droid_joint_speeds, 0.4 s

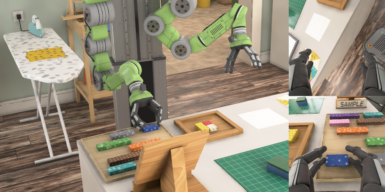R joints -17 -20 24 117 18 -84 121, 531 -89 39, 76 12 -64, 16 -99 0, 47, tips 18 -33 146, 18 30 146, -18 38 147, -18 -38 147. L joints 65 -56 91 94 104 -162 60, 301 398 130, 47 -9 -88, -74 -59 -33, 126, tips 18 74 147, 18 -74 147, -18 -74 147, -18 74 147. Torso joints 712. Base. Camera 2163 -430 857, -90 18 -39, 22 97 -6

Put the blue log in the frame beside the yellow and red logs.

[-0.13, 0.07, 0.17, 0.00, 0.03, -0.32, 0.20, 0.53, 0.000, -0.002, 0.001, 0.000, 0.006, 0.001, 0.000, 0.002, -0.001, 0.000, -0.007, 0.000, 0.00, 0.00, 0.00, 0.00, 0.00, 0.00, 0.00, 0.00, 0.000, 0.000, 0.000, 0.000, 0.000, 0.000, 0.000, 0.000, 0.000, 0.000, 0.000, 0.000, 0.000, 0.000, 0.000, 0.000]
